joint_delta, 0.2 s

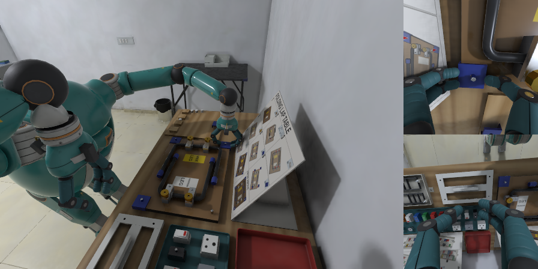R joints 124 101 -60 111 117 -112 -43, 409 -346 238, 1 0 -100, 1 100 0, 28, tips 0 -23 146, 12 22 146, -12 22 147. L joints 120 50 -89 66 -78 83 -140, 643 164 18, 0 0 -100, -100 1 0, 40, tips 0 31 130, 12 -26 131, -12 -26 131. Torso joints 348. Base. Camera 694 -573 563, -18 82 -55, 98 19 -4

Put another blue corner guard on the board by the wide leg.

Ri500500500m500500500 L500500500499500500500506t500504500i500496500m500496500 B500500500
